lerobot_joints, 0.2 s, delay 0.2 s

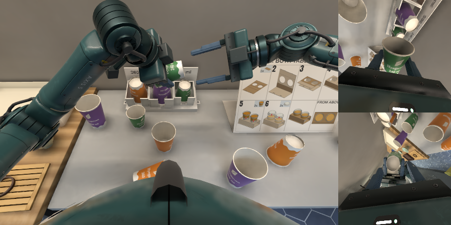R joints 90 58 -91 107 -38 37 68, 473 -78 319, 15 91 -38, -65 -20 -73, 66. L joints 60 17 -47 116 -135 99 161, 482 4 295, 54 -37 -76, 84 14 53, 57. Torso joints 388. Base. Head 0 49. Camera 108 0 553, 66 0 -75, 0 -100 0
{"right_j1.pos": 89.9, "right_j2.pos": 58.1, "right_j3.pos": -90.8, "right_j4.pos": 107.2, "right_j5.pos": -37.5, "right_j6.pos": 37.5, "right_j7.pos": 68.1, "right_grip.pos": 60, "left_j1.pos": 60.0, "left_j2.pos": 17.4, "left_j3.pos": -47.0, "left_j4.pos": 116.1, "left_j5.pos": -135.3, "left_j6.pos": 98.6, "left_j7.pos": 160.7, "left_grip.pos": 51, "t1.pos": 388.1, "forward.pos": 0.0, "left.pos": 0.0, "turn_left.pos": 0.0, "pan.pos": 0.0, "tilt.pos": 48.6}

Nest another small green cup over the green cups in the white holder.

{"right_j1.pos": 91.3, "right_j2.pos": 55.6, "right_j3.pos": -92.5, "right_j4.pos": 106.2, "right_j5.pos": -38.4, "right_j6.pos": 36.3, "right_j7.pos": 69.7, "right_grip.pos": 57, "left_j1.pos": 59.9, "left_j2.pos": 17.5, "left_j3.pos": -47.0, "left_j4.pos": 116.2, "left_j5.pos": -135.4, "left_j6.pos": 98.5, "left_j7.pos": 160.7, "left_grip.pos": 51, "t1.pos": 388.1, "forward.pos": 0.0, "left.pos": -0.2, "turn_left.pos": 0.0, "pan.pos": -0.1, "tilt.pos": 48.6}
